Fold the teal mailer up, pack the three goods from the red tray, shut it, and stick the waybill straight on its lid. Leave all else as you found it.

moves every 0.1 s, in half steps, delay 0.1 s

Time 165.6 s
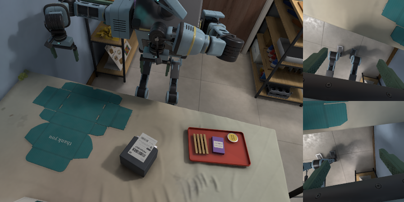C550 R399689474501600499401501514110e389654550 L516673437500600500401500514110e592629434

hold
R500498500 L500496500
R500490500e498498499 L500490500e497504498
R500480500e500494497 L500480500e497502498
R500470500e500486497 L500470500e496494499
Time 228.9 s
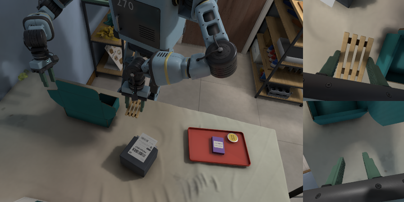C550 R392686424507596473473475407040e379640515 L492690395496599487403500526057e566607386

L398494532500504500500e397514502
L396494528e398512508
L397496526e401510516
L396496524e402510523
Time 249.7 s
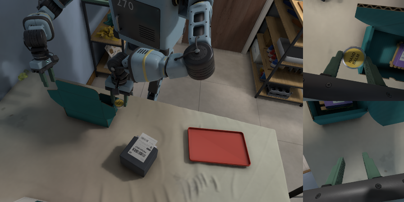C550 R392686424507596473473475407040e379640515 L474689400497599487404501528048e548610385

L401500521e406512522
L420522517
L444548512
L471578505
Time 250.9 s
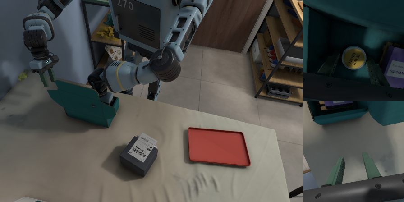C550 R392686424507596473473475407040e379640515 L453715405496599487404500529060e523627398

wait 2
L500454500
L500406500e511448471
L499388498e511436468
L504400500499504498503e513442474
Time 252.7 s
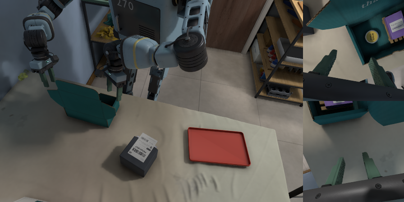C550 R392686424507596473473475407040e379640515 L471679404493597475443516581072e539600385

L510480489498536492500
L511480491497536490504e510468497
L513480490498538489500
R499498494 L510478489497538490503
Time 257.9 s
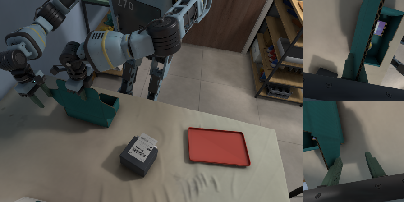C550 R399681395531595491472500404055e395629475 L444668389501600500529500596003e517592392

R539498528493500472500
R545496522493500472500
R550492515493500472500
R548492507494500474493
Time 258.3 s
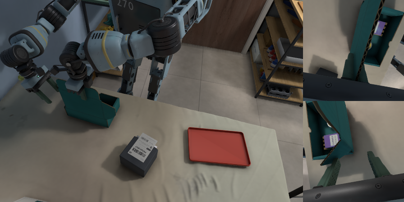C550 R407681401548586485471500404061e393637484 L444668389501600500529500596003e517592392

R546494496495498475500
R544494488495498480474
R535494484495500484500
R525494483497502488473
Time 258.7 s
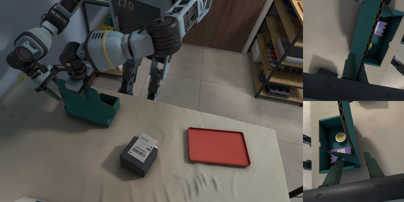C550 R415679401561577482472500404048e395642486 L444668389501600500529500596003e517592392

R517496485
R509496488499500498480
R508500498
R507500505
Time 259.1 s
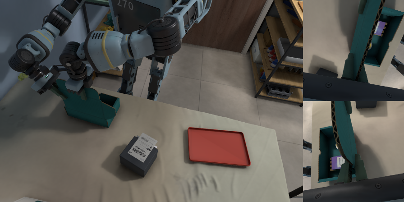C550 R420678398566572480471500404009e397642484 L444668389501600500529500596003e517592391

L502516499
hold
hold
L502510499500500500523
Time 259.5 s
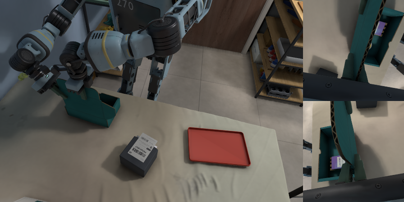C550 R420678399566572480471500404006e397643485 L444668390501600500530499595003e517592391

L503502501500502500540
L506488499500502500540
L515470494499500503534
L546476484501500506500
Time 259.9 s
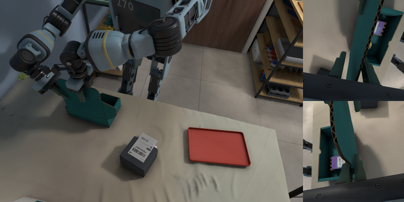C550 R421678399566572480472500404006e397643485 L445667389501600500531500595041e518592391

R500502500500500500510 L578486475503500510506e595482468
R500502500500502500508 L596496467504500511500e614488468
R501500502500506500522 L595502465505500513500e614498477
R498504504 L590516464507500512500e609510485
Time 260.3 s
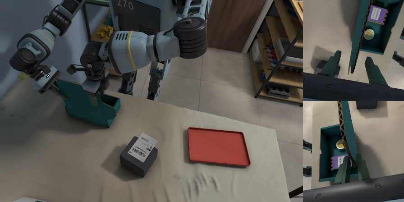C550 R421678399566572479471500404015e397643485 L461664384493600502531500595054e536588385

R492502507500502500539 L583524460504500511492
R486506513502500503500 L568542453497500511500
R481506516504500507518 L546554448493500511488
R471510514504500511500 L514562452490500511500
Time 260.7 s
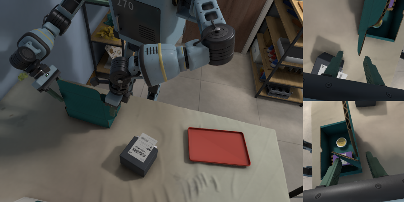C550 R419678401564574479469500405061e396643487 L478670375484599502531503595041e557591383

R461510513506500518504 L484560461492500510500
R445506516508500525500 L456542484507500508500
R437496518509500532505 L443522506520500507500e450526501
R457468509510500533500 L458508511517500506500
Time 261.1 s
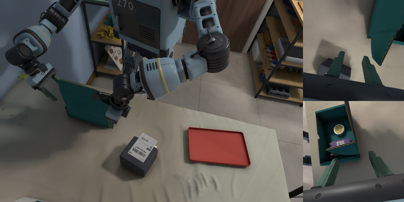C550 R409679404552584483469500405071e393641489 L473681369477597503531504595040e557599384

R485444497510500533503
R507436489510500533500
R520446486512500532500
R534462483512500532500 L500502500
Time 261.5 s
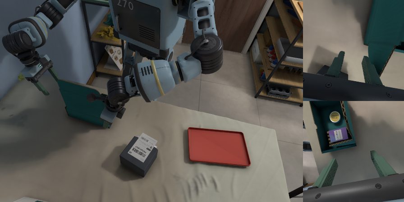C550 R407668403530595490469500405075e389634485 L469681370476597509531499595040e552601384

R548476479510500533495
R561488478509500532500
R569498478508500530481e540474446
R575514477507500519500e544482453
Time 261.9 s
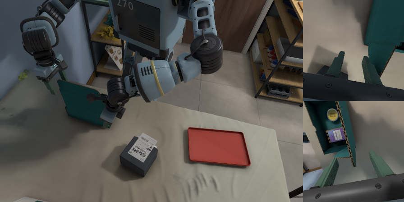C550 R418664399507600498469500405063e396628474 L469681370476597509531499595040e552601384

R574524475503500510469
R548524483
R516516495
hold
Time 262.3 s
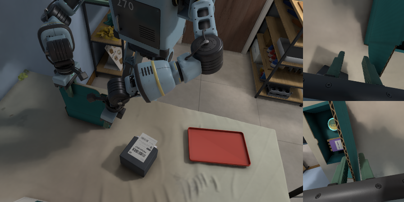C550 R430668395500600500469500405025e405626465 L469681369476597509531499595040e552601384

R498502501
hold
R500502500500500500476
hold
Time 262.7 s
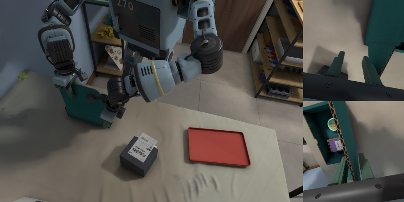C550 R430669395500600500469500405025e405626466 L469681370476597508531500595040e552601384

R500502500
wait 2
R500502500
R500504500
R500508500
R500512500
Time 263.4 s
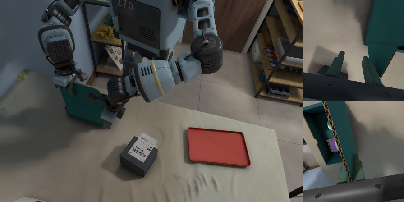C550 R430669395500600500469500405003e405626466 L469681370476597509531499595040e552601384

hold
R501514502
hold
hold
L506498510502498508505
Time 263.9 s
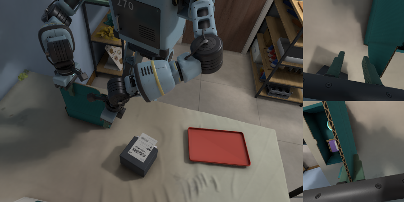C550 R430669395500600500469500405003e405626466 L469682370476597509531499595040e552601384

L512496525506498518515
L509498534507498524500
L497496539509500527507
L484494544509500527500
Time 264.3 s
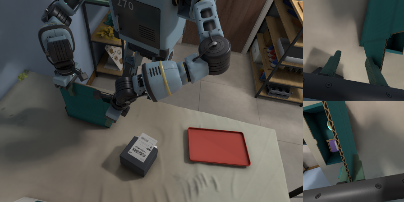C550 R430669395500600500469500405003e405627466 L471681374465593511530500596055e560603384

L473492546509500527500
L464490542509500527500e515518505
L462490534509502527493e507520505
L460490526510502524500e499522505
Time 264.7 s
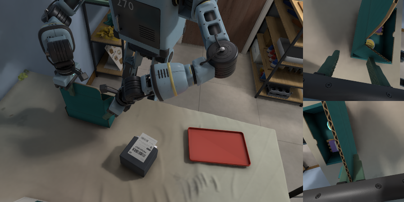C550 R430669395500600500470500405003e405627466 L466680383447584516529500596061e566607385

L460492514507500519476
L461492504505498516500
L469494499504498511473
L477496497
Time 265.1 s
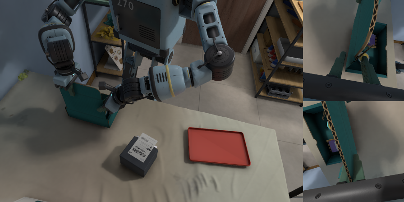C550 R430669395500600500470500405003e405626466 L459679387437575520530500595035e565611386

L485498497501500502480
L493500500
L498500504
L498502504
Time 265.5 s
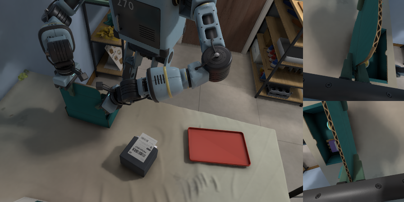C550 R430669395500600500469500405003e405626466 L456678387434572521530499595007e563613387

L498504504
L498506504
hold
hold
R505506497500498500519
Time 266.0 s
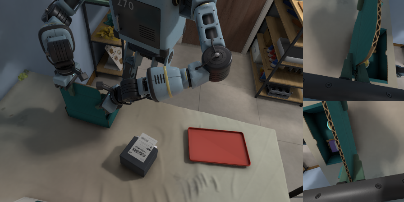C550 R430669395500600500469500405003e405626466 L456678387434572521530500595007e564613387

R509494495
R508452493
R504410495e486440480
R503394498e475412477 L499506503500500500500
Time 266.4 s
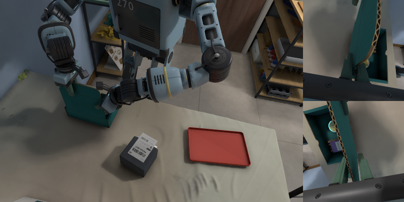C550 R432662394500600499470499405022e405625465 L455678387434572521530500595007e564613387

R500404496503500501504e479404480
R489440474e499416478
R479480452502500499512e518442476
R481520456
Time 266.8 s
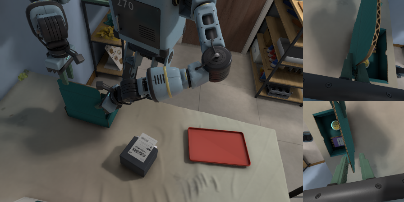C550 R431646391499600500470500404026e402606460 L455678387434572521530500595007e564613387

R489544474500500500512
R498546497
R504536514498500501512
R506528526
